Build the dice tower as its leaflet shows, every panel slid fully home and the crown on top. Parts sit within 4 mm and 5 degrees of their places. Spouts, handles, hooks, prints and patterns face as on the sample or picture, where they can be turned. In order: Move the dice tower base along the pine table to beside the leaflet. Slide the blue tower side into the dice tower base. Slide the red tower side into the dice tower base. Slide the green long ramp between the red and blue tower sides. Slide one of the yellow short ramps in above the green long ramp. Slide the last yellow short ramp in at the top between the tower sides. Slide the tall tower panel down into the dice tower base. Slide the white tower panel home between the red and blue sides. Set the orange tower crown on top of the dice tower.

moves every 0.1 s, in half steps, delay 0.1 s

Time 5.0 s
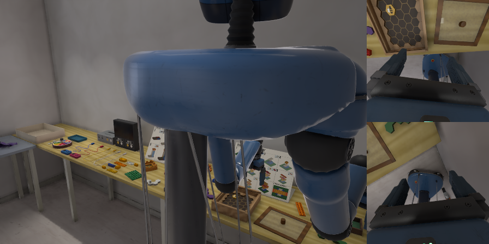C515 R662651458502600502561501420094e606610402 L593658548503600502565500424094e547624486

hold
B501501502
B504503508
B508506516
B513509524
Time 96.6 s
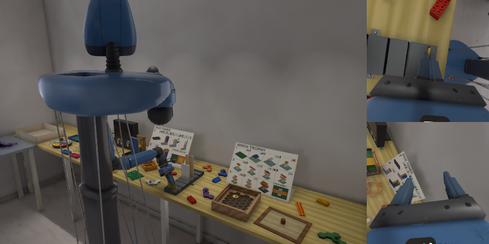C515 R457558716511560580558431543070e461572608 L483701614542586470443500418003e395647584

L500470503500498500500
L494458515506494501500
L487450532511488502500
L478454554516482501500
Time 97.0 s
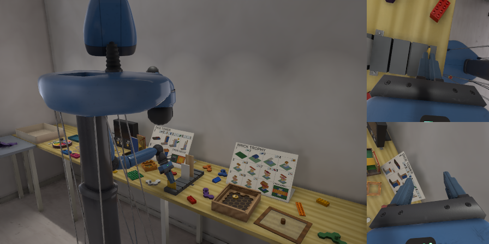C515 R457558716511560580558431543070e461572608 L483694617543587474446502416003e394647583

L471460571521476502500
L467466579522472503500
L465470583522470503500
L463472585525472504500
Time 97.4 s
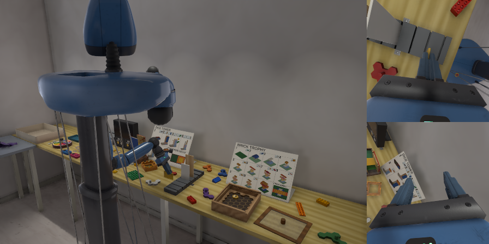C515 R457558716511560580558431543070e461572608 L475685635544590499465516408003e391647582

L463472585525472504500
L463472585524472505500
L462472586522472503500
L460472587524470502500
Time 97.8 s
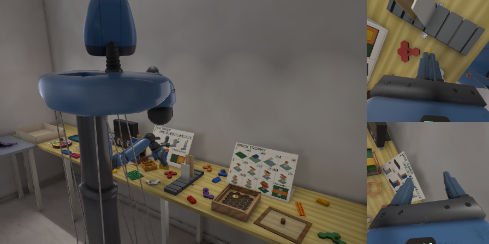C515 R457558716511560580558431543070e461572608 L468679651540589521481530407003e391647583

L459472585525470504500
L459470585525472504500
L459470585525472504500
L456472585525472504500
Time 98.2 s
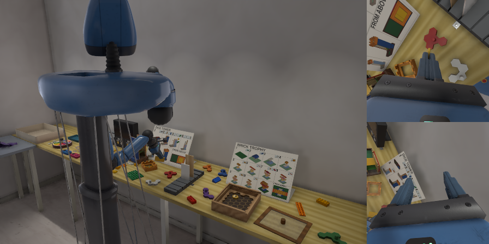C515 R457558716511560580558431543070e461572608 L457672673529583547503549413003e392647586

L456472585522472503500
L455470583522472503500
L455468583525472504500
L452470583525472504500
